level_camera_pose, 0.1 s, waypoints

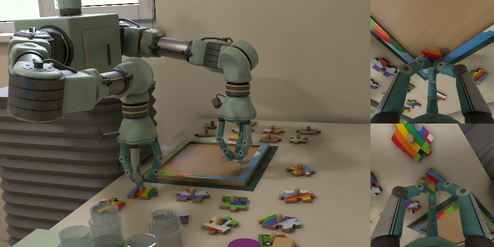R -124 397 1083, 0 100 0, 10 0 100, 22, tips 0 -19 147, 17 9 146, -17 10 146. L 110 378 1174, -5 100 0, 48 3 88, 7, tips 0 10 146, 10 -5 146, -11 -6 146. Base. Camera 439, -1 24 97, 100 5 0
R469599521500600500510500600022t500500500i500500500m500500500 L527594544495600500548503588007t500500500i500500500m500500500 B500500500

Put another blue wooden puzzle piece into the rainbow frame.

R469599521500600500511500599023 L523596541500600500523500597000t500493497i490505495m510505495
